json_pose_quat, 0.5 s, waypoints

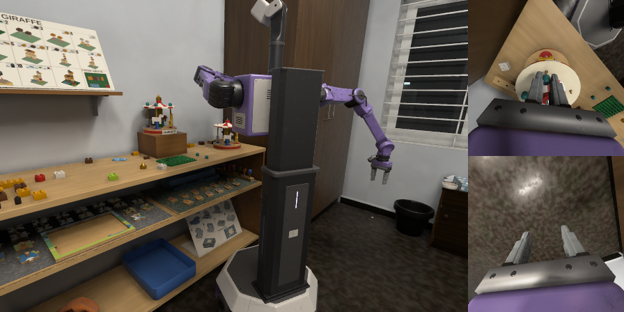R -15 -729 652, 0 0 -100, 100 7 0, 60. L 532 -52 974, 0 0 -100, -81 58 0, 17. Base. Camera -897 618 1120, 88 -40 -24, -41 -91 3
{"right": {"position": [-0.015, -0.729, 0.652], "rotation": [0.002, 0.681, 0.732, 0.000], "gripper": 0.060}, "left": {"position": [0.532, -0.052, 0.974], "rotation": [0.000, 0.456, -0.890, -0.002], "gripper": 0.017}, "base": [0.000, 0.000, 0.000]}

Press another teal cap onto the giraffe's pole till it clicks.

{"left": {"position": [0.532, -0.052, 0.943], "gripper": 0.000}}
